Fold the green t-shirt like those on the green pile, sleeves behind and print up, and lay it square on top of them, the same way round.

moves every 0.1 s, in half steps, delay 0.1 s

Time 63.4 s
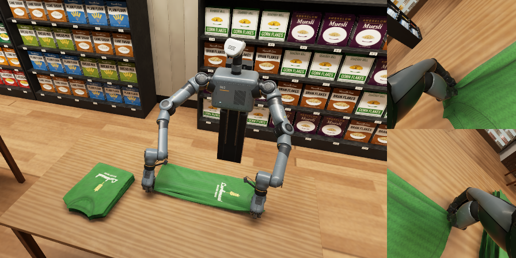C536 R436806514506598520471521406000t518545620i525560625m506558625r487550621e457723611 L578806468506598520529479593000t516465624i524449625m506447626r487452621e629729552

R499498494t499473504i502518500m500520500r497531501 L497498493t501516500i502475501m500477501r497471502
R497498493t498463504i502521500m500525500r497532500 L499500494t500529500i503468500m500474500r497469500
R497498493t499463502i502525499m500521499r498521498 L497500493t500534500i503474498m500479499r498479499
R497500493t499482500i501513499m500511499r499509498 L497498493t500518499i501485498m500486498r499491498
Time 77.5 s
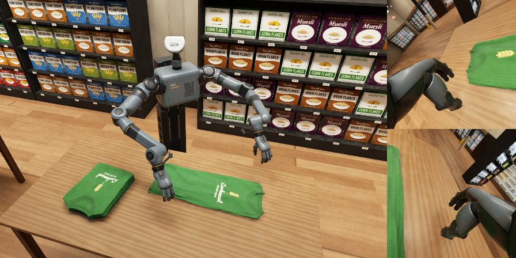C536 R462772479501600499544499410060t517508624i527585624m506585625r484585621e392711566 L598772543501600499456501590061t517492623i527415624m506415624r484415621e591717652

hold
hold
hold
hold
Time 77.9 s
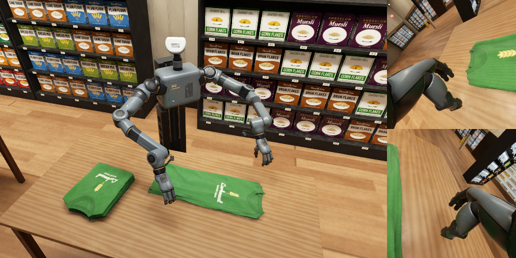C536 R464774476500600500544500410060t517508624i527585624m506585625r484585621e393711566 L599774540500600500456500590061t517492623i527415624m506415624r484415621e591718651

R505500505500496500500t500495500i500504500m500505500r500505500 L487500504500496500500t500503500i500497500m500496500r500496500
R516506501500492500500 L476506498500492500500t500505500i500495500m500495500r500495500
R520506502500490500500i500504500 L468506498500490500500
R519502507500490500500 L463502501500490500500
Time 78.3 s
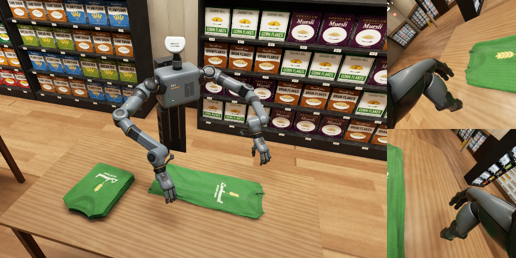C536 R465774477500600500547500412068t517504624i527589624m506589625r484589621e393712565 L595774541500600500452500588068t517495623i527411625m506411624r484411621e591718651

R520498512500488500500 L457500504500488500500
R522498512500486500500 L453500504500486500500
R525502511500486500500 L451502503500486500500
R529504509500486500500 L449504501500486500500
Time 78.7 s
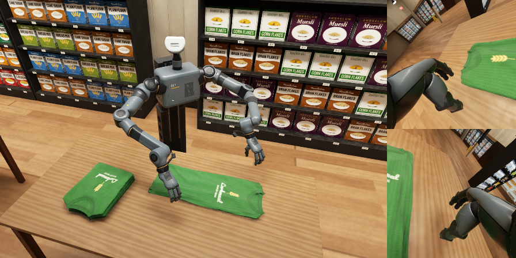C536 R470774480500600500556500417070t516503624i527590624m506590624r484590621e395712565 L586774542500600499444501583070t517497623i528410624m506410624r484410621e590718650

R531504510500484500500 L445504502502484500500
R528502511500482500500 L442502504502484500500
R530502514500482500500 L438502503500484500500
R532504514500482500500 L437504503500482500500e478516474
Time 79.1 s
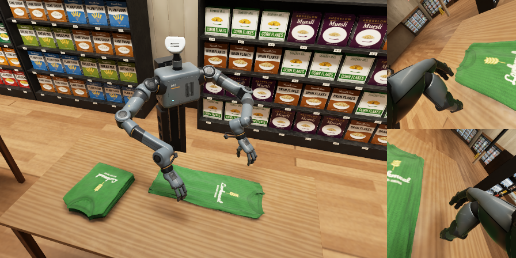C536 R477775482500600500566500425070t516503624i527590624m506590624r484590621e397713564 L574775542500600500434500575070t517497623i528410624m506410624r484410621e588719646

R534504514500482500500 L436504505500482500500e477518471
R532504512500482500500 L436504505500482500500e475514469
R534504514500482500500 L437504503500482500500e474506465
R534502514500482500500 L435504502502482500500e475488457
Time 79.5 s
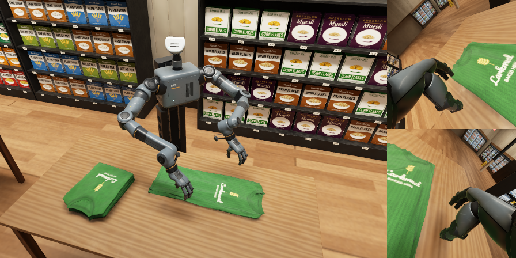C536 R484776485500600500576500435070t516503624i527590624m506590624r484590621e401713562 L559776543500600499424500565070t517497623i528410624m506410624r484410621e583722640

R532502512500482500500 L436504505502482500500e476474453
R532502512500482500500 L436502505500482500500e474470453
R530502512500482500500 L440504503500482500500e470470452
R530502514500482500500 L442504504502482500500e468470454
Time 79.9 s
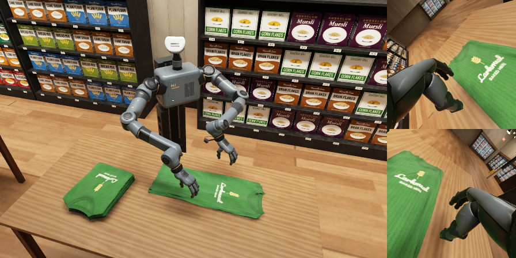C536 R491777488500600500584500446070t516503624i527590624m506590624r484590621e405714561 L545777543500600499416500554070t517497623i528410624m506410624r484410621e578718630

R528502511500484500500 L444502504502484500500e465474457
R528504511500486500500 L446502505500486500500e464480461
R526502511500486500500 L449502503500486500500e464482465
R525502511500486500500 L453502502500486500500e461484467
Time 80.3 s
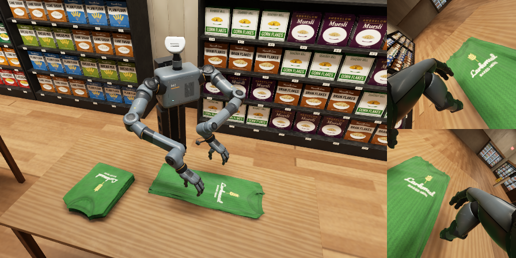C536 R498778491500600500590500457070t516503624i527590624m506590624r484590621e410715560 L533778544500600499410500543070t517497623i528410624m506410624r484410621e571713621

R521500508500488500500 L457502502500488500500e464492473
R521502510500488500500 L461502503500490500500e469490478
R519502507500490500500 L465502502500490500500e469486478
R515500505500492500500 L471502503502492500500
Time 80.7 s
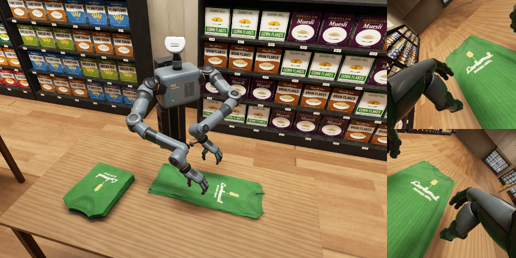C536 R502778493500600500594500466070t516503624i527590624m506590624r484590621e414715559 L524778544501600499406501535070t517497623i528410624m506410624r484410621e563710615

R509500504 L484500501
hold
hold
hold
hold
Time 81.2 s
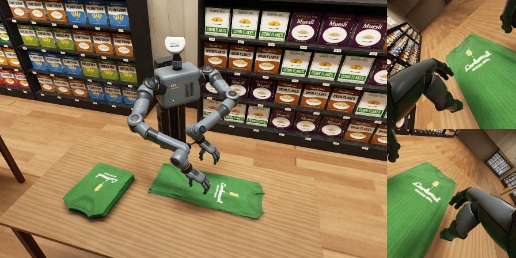C536 R504778493500600500595500468070t516503624i527590624m506590624r484590621e416716559 L521778544500600500405500532070t517497623i528410624m506410624r484410621e559709612

hold
R498500498 L500502498
hold
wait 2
R502508500 L502508500
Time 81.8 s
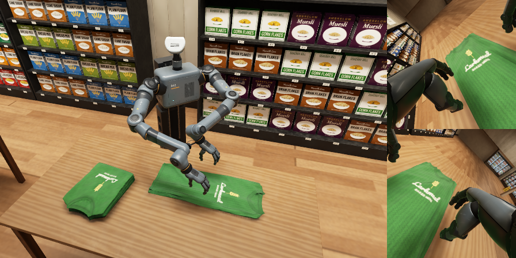C536 R504778493500600500595500468070t516503624i527590624m506590624r484590621e416716559 L521778544500600500405500532070t517497623i528410624m506410624r484410621e559709612

R506518501 L504518499
R508526499 L507526497
R508530499 L507530497
R508534499 L507534497
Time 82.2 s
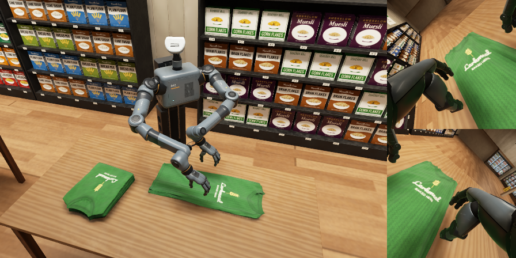C536 R505781493500600500595500468070t516503624i527590624m506590624r484590621e418717559 L522782544500600500405500532070t517497623i528410624m506410624r484410621e559711613

R508536499 L507534497
R506538501 L507538497
R504540501 L506540499
R502540498 L504538499
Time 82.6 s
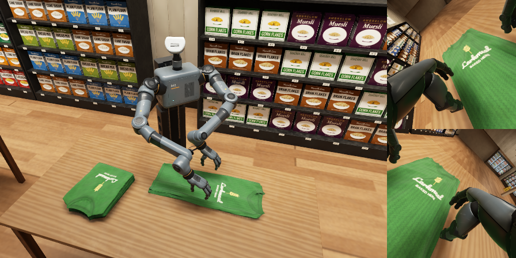C536 R506789493500600500595500468070t516503624i527590624m506590624r484590621e421721560 L523790543500600500405500532070t517497623i528410624m506410624r484410621e557714613

R502538500 L500536500
R500534500e516508503 L500536500
R500532500 L500532500
R500526500 L500526500
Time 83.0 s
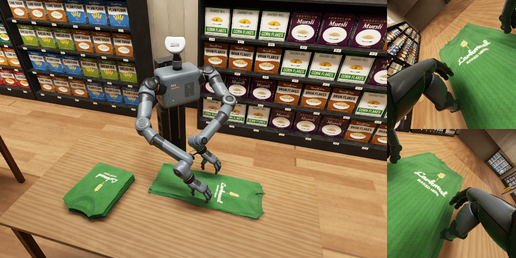C536 R507798493500600500595500468070t516503624i527590624m506590624r484590621e425724561 L524798543500600500405500532070t517497623i528410624m506410624r484410621e555718613

R500522502 L502522500
R500510500
hold
R500500500
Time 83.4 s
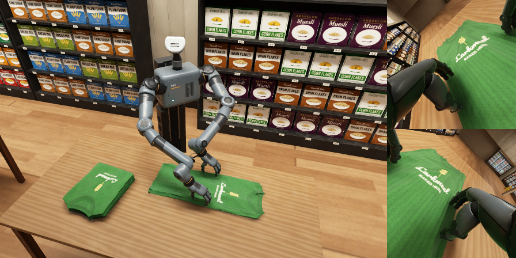C536 R507803493500600500595500468070t516503624i527590624m506590624r484590621e428726561 L524803543500600500405500532070t517497623i528410624m506410624r484410621e553720613

hold
L500500500
R500504500 L500506500
R500510500 L500510500
R500514500 L500514502
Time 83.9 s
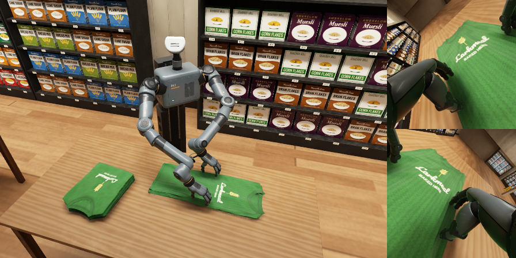C536 R507803492500600500595500468070t516503624i527590624m506590624r484590621e428726562 L524803543500600500405500532070t517497623i528410624m506410624r484410621e553720613

R500516500 L498516502
R502518500 L498518500
R502518500 L500516500
R500516500 L500514500
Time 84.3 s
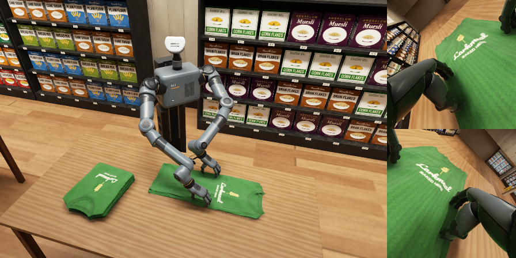C536 R507807492501600500595499468070t516503624i527590624m506590624r484590621e430727562 L524807543500600500405500532070t517497623i528410624m506410624r484410621e552721613

R500514502 L500512500
hold
hold
Lt500500501
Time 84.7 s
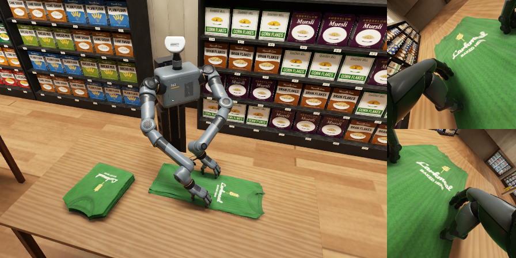C536 R507808493501600499595499468070t516503624i527590624m506590624r484590621e432728563 L524808543501600500405501532071t517497623i528410624m506410624r484410621e551722613

Rt501501500
R498508500i500500501 Lm500500501
Rt501502500i500497501m500498501r500498500 Lt500499500i500503501m500502501r500501500
Rt501505500i499495500m500495500r500495500 Lt500497499i499506500m500505500r500504500
Ri500497500
